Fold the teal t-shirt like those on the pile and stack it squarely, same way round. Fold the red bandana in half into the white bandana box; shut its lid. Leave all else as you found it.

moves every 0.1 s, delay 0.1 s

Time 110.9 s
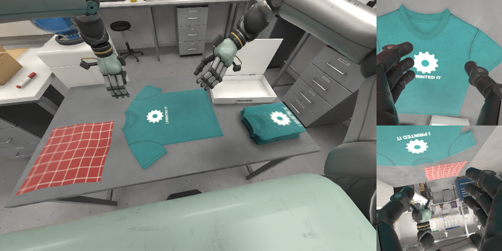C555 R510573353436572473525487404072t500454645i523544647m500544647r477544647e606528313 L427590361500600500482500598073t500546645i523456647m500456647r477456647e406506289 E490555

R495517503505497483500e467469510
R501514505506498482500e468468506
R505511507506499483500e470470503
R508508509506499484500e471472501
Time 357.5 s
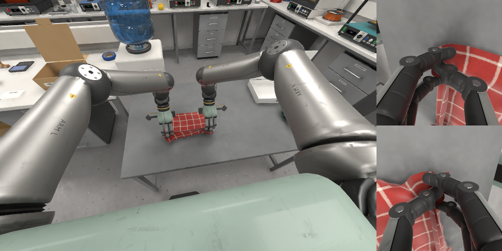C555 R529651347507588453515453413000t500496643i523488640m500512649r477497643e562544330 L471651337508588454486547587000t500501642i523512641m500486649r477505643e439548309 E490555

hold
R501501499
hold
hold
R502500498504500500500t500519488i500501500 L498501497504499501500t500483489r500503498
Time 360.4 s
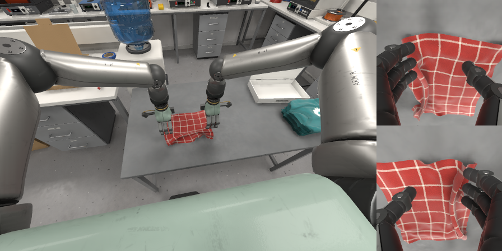C555 R528638356500600499517499401066t500457645i523541647m500541647r477541647e585530324 L469638346499600500483500599065t500542645i523459647m500459647r477459647e418532305 E490555

R497485516 L497486516
R497489509 L498490510
R499496502 L499496502
hold
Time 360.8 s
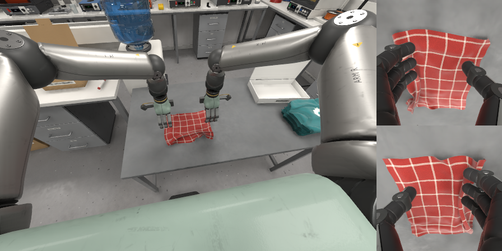C555 R527634361500600500517500401066t500457645i523541647m500541647r477541647e583528324 L469634351500600500483500599065t500542645i523459647m500459647r477459647e420531304 E490555

hold
R499505498t500502500i500498500m500498500r500498500 L499505498t500498500i500502500m500502500r500502500
R499511498i500499500m500499500r500499500 L499511498i500501500m500501500r500501500
R499514499t500507500i500496500m500496500r500496500 L500515498t500493500i500503500m500503500r500503500
R498515499t500501500i500499500m500499500r500499500 L500516497t500499500i500501500m500501500r500501500
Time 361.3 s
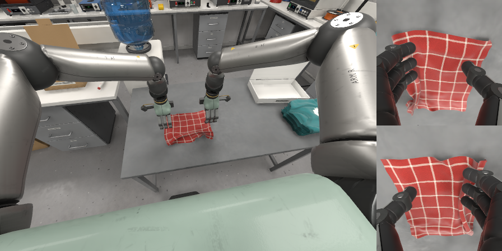C555 R527637361500600500517500401064t500458645i523540647m500540647r477540647e583531325 L469637351500600500483500599063t500541645i523460647m500460647r477460647e420533305 E490555

R498516498t500505500i500497500m500497500r500497500 L500516496t500495500i500503500m500503500r500503500
R499517498t500499500i500499500m500499500r500500499 L500516496t500501500i500501500m500501500r500501500
R499517498i500500499m500500499r500501500 L500517495
R499516498i500501500m500501500r500501500 L500516494t500502500m500499500r500499500
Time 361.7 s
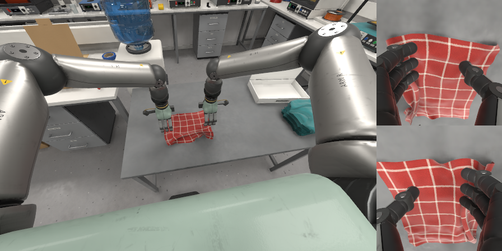C555 R527645360500600500517500401059t500461645i523538647m500538647r477537646e581536326 L469645349500600500483500599058t500538645i523462647m500462647r477462647e420538306 E490555

R499515497 L500515494
R499513497 L501514494
R500511497 L501511494
R500509497e494505502 L501509493
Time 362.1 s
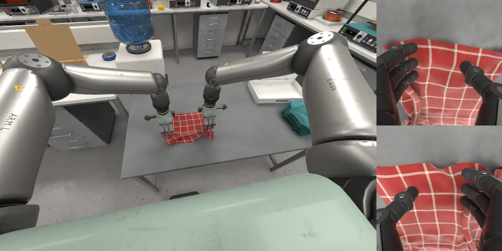C555 R526652360500600500517500401061t500460645i523539647m500539647r477538647e580540327 L469651347500600500483500599060t500539645i523462647m500462647r477462647e420542306 E490555

R500506496 L500507493
R500504495 L500505493
R501503494 L500503494e500499500
R501501494 L501501495
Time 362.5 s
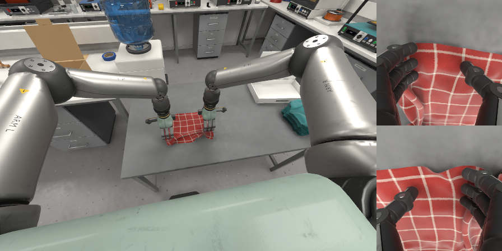C555 R527654358500600500517500401061t500460645i523539647m500539647r477538647e580540327 L470654345500600500483500599060t500539645i523462647m500462647r477462647e420543306 E490555

R501499493 L500500496
R501498494
R500499494 L499500498
R500499495 L500500498
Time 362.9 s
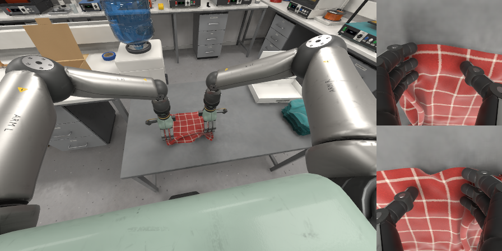C555 R527654356500600500517500401061t500460645i523539647m500539647r477538647e582540327 L470654344500600500483500599060t500539645i523462647m500462647r477462647e420542306 E490555

R500499496
R500499498
hold
hold
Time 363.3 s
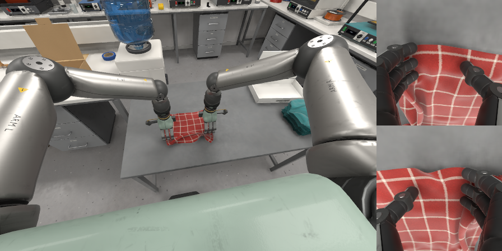C555 R527654355500600500517500401061t500460645i523539647m500539647r477538647e582540327 L470654344500600500483500599060t500539645i523462647m500462647r477462647e420542306 E490555

R500499497
R501499495
R501500494
R501500495 L499500499
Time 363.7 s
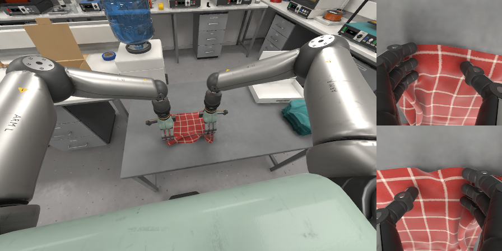C555 R528654354500600500517500401061t500460645i523539647m500539647r477538647e583540327 L470654344500600500483500599060t500539645i523462647m500462647r477462647e420542306 E490555

R501500496 L499501499
R500501497 L500502499
R500502498 L500502499
R500503499 L500503499
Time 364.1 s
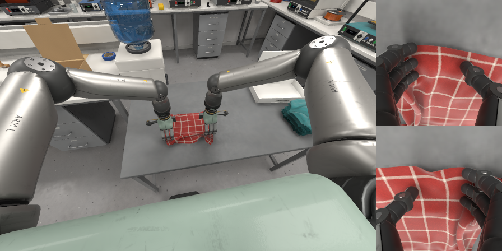C555 R528655353500600500517500401061t500460645i523539647m500539647r477538647e583540326 L470655344500600500483500599060t500539645i523462647m500462647r477462647e420543306 E490555

R500504499 L499503499
R499504499 L499503499
Rm500499500
R500504499
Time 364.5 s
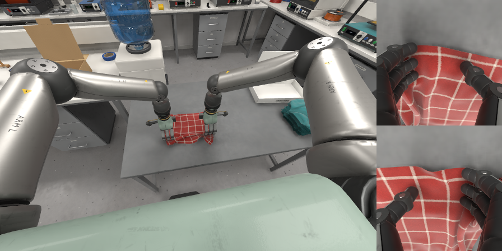C555 R528656354500600499517499401061t500460645i523539647m500539646r477538646e582541327 L470656344500600500483500599060t500539645i523462647m500462647r477462646e420544307 E490555

Ri500499500
hold
hold
R500503499499500500500
R500502500496500499500
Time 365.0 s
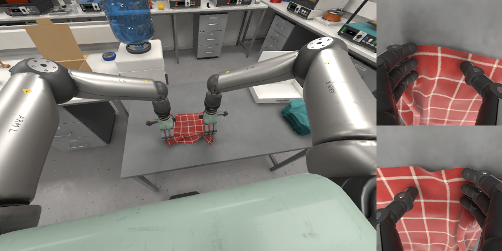C555 R528655353500600499517499401061t500460645i523538646m500538646r477538646e582541327 L470656344500600499483500599060t500539645i523462647m500462647r477461646e420544307 E490555

R500500499495500499500 Li500499500
R500500499495500499500
R500500499496500499500t500499500 Lr500501500
hold
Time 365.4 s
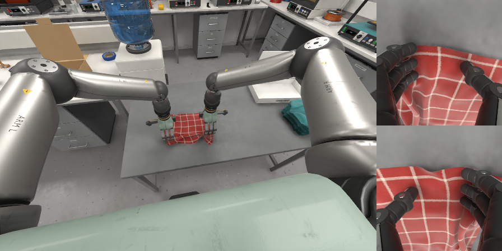C555 R528655354501600493517493402060t500461645i523538646m500538647r477538647e580541328 L470656344500600499483501599060t500539645i523461646m500461646r477461646e420544307 E490555

hold
hold
R500501496t500496500i500503500m500503500r500503500
R500501495t500491500i500507500m500507500r500506500 Lr500501501
R500501495t500489500i500508500m500508500r500507500
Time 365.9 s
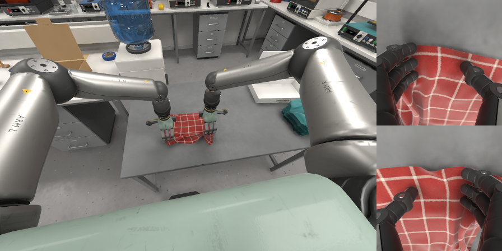C555 R528655353501600492517492402063t500458645i523539646m500539647r477540647e580541328 L470656344500600499483501599060t500539645i523461646m500461646r477461646e420543307 E490555

R500501495t500489500
R500501496t500491500r500503500
Rt500493500 Li500500501
R500501498
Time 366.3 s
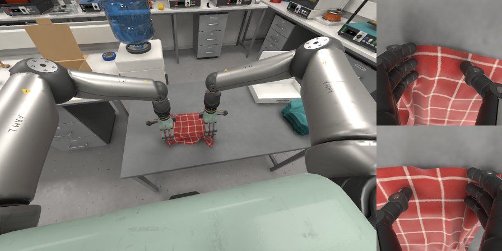C555 R528655352501600492517492402078t500450645i523546646m500546647r477545647e581541328 L470656344500600499483501599060t500539645i523461646m500462647r477461647e420544307 E490555

R500502498500500500500t500497500
R500503498502500500500 Lr500501500
R500503498503500500500t500499501
R500504499504499501500t500500501e500499500
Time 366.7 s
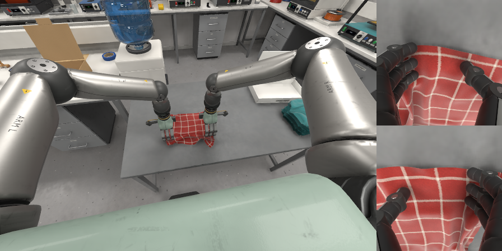C555 R528655351501600495517495402080t500448645i523546646m500546647r477546647e582541327 L470656344500600499483501599060t500539645i523462647m500461647r477462647e420543307 E490555

R500505499504499501500t500501501e501500500
R500504498503500500500t500501500
Rt500502500
R500504499t500503499
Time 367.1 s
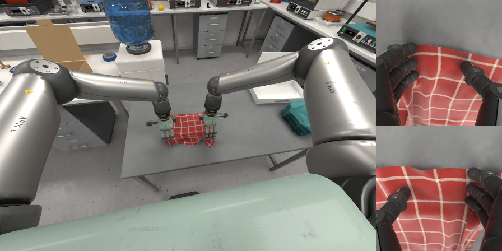C555 R528657352500600500517500401079t500449645i523546646m500546646r477546646e583541327 L470657344500600499483500599060t500539645i523462647m500462647r477462647e421544307 E490555

Rt500502500
Rt500502500i500498501m500498501r500498501 Lt500498500i500502500m500502500r500502500
R500504499501500500500t500505500i500495500m500495500r500494500 Lt500495500i500505500m500505500r500505500
hold
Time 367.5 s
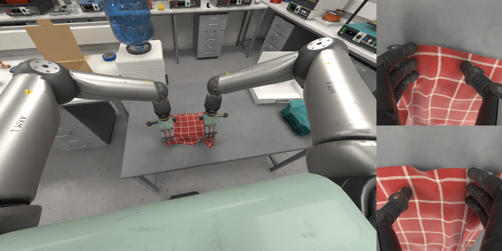C555 R528657352500600499517499401076t500452645i523546647m500546646r477545646e583541327 L470657344500600499483501599058t500538645i523463647m500463647r477463647e421544307 E490555

Ri500495500m500495500 L499503499t500495500i500505500m500505500r500505500
Rt500504500i500495500m500495500r500495500 Lt500495500i500505500m500505500r500505500
Rt500505500i500495500m500495500r500494500 Lt500495500i500505500m500505500r500505500
Rt500505500i500495500m500495500 Lt500495500i500505500m500505500r500505500
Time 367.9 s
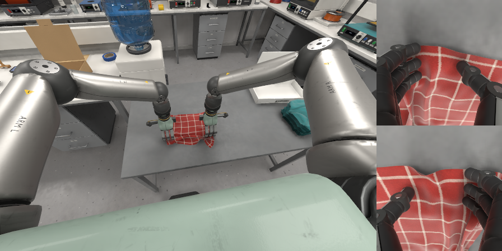C555 R528657352500600499517499401068t500456645i523541646m500542646r477541646e583541327 L470657344500600499483501599047t500533645i523468647m500468646r477468646e421544307 E490555

Rt500505500i500495501m500495501r500495501 Lt500495500i500505500m500505500r500505500
Rt500505500i500495501m500495501r500495501 Lt500494500i500505500m500505500r500505500
Rt500505500i500495501m500495501r500495501 Lt500494500i500505500m500505500r500505500
Rt500505500i500495500m500495500 Lt500494500i500505500m500505500r500505500
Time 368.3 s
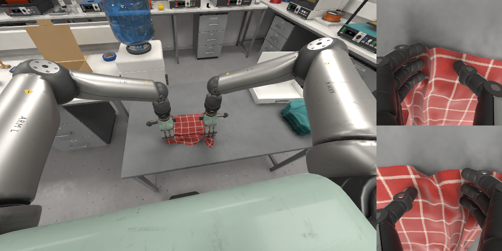C555 R528656352500600499517499401060t500460645i523537647m500538647r477536646e583541327 L470657344500600500483500599037t500527645i523473646m500473646r477473646e421544307 E490555

Rt500505500i500495500m500495500r500495500 Lt500494500i500505500m500505500r500505500
Rt500505500i500495500m500495500r500495500 Lt500494499i500504500m500504500r500504500
Rt500505500i500495500m500495500 Lt500494499i500504500m500504500r500504500
Rt500505500i500495500m500495500r500495500 Lt500494500i500504501m500504501r500504501
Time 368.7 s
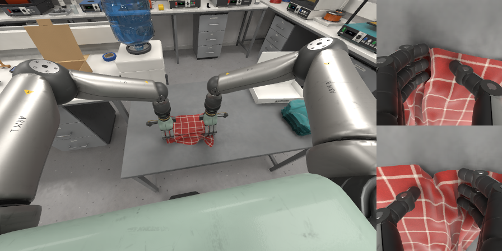C555 R528656352500600499517499401051t500464645i523533646m500533646r477533646e583541327 L470657344500600500483500599026t500521645i523478646m500478646r477478646e420544307 E490555

Rt500505500i500495500m500495500 Li500504500m500504500r500504500
Rt500505500i500495500m500495500r500496500 Lt500496500i500504500m500504500r500504500
Rt500505500i500495500r500496500 Lt500495500i500505500m500505500r500505500
Rt500505500m500496501r500496501 Lt500495500
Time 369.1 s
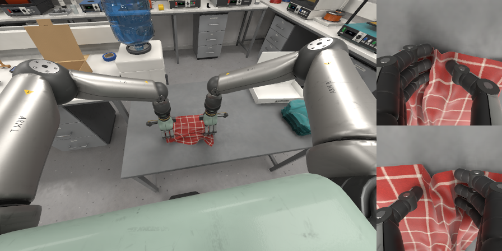C555 R528656352500600500517500401043t500468645i523528646m500529646r477529646e583541327 L470657344500600500483500599017t500517645i523483646m500483646r477483646e420544307 E490555

Rt500505500i500496501m500496501r500496501 Lt500495500i500504500m500504500r500504500
Rt500505500i500496501m500496501r500496501 Lt500495500i500504500m500504500r500504500
Rt500505500i500495500m500495500r500496500 Lt500495500i500504500m500504500r500504500
Rt500505500i500495500m500495500r500495500 Lt500495500i500504500m500504500r500504500
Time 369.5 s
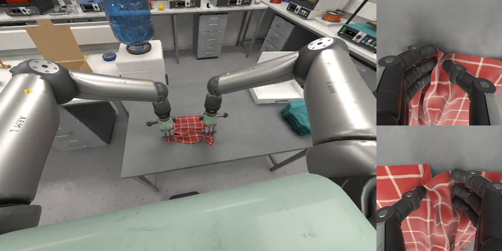C555 R528656352500600499517499401034t500473645i523523647m500524647r477525646e583541327 L470657345500600501483499599007t500512645i523488646m500487646r477488646e420544307 E490555

Rt500505500i500495500m500495500r500495500 Lt500495500i500504500m500504500r500504500
Rt500505500i500495500m500495500r500496500 Lt500495500i500504500m500504500r500504500
Rt500505500i500495500m500496500r500496500 Lt500495499i500504500m500504500r500504500
Rt500505499i500496500m500496500r500496500 Lt500494499i500504500m500505500r500505500
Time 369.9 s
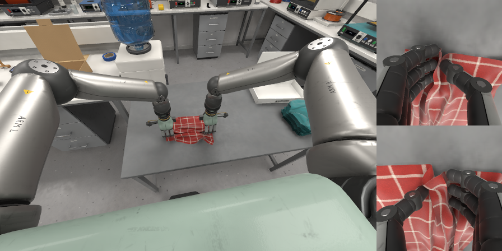C555 R528656352500600500517500401025t500476645i523517646m500519646r477520646e583541327 L470657345500600501483499599002t500509646i523492646m500490647r477491647e420544307 E490555

Rt500506500i500496501m500496501r500496501 Lt500496499i500504500r500505500
Ri500496501m500496501r500496501 Lt500498499i500504500m500501499r500506499
Rt500505500i500496500m500496500r500496500 Li500505500m500500499r500506499
Rt500505500i500495500m500495500r500496500 Lt500498499i500505500r500506499
